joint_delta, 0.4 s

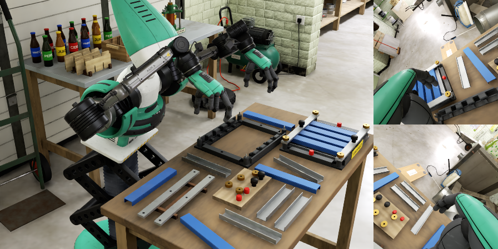R joints 145 61 -86 115 94 -95 54, 465 -202 319, 0 0 -100, 100 -1 0, 81, tips 15 -2 124, 24 92 125, 6 96 125, -10 40 67, -21 39 60. L joints 121 64 -69 122 84 -94 52, 477 197 261, 1 1 -100, -100 8 -1, 81, tips 15 2 124, 23 -92 125, 6 -96 125, -10 -40 66, -21 -39 60. Torso joints 146. Base. Camera 987 -1389 940, -41 79 -45, 89 45 0

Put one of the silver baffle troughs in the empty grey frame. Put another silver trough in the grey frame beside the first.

R422458440471401589532466t500520500i500488500m500480500r500500500l499500500 L434508491485486626335466t500480500i500512500m500520500r500500500l500501500 T501 B500500500
